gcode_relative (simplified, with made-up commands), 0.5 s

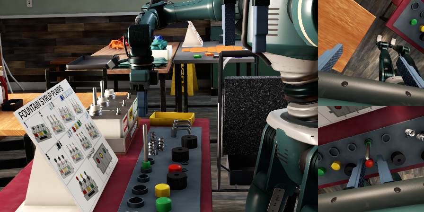R 383 -180 174, 0 -1 -100, -38 -93 1, 24. L 321 340 409, 0 0 -100, 0 -100 0, 110. Base. Camera 679 1116 499, -25 -94 -23, -96 26 -3

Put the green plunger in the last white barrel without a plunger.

T1 G91 G1 X-1.5 Y8.6 Z-6.0 A0.2 B0.1 C1.6 S24.4
